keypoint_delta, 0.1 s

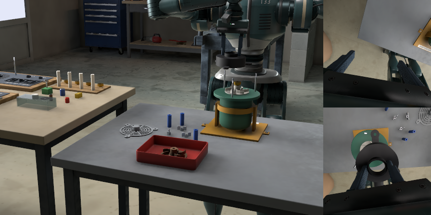R 260 297 1682, -1 100 1, -97 -1 23, 49. L 685 289 1665, 0 100 0, -97 0 24, 110. Base. Camera 599, 0 29 96, 100 0 0

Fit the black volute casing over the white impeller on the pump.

R520519486493500501511501497 L500500500500500500500500500 B500500500
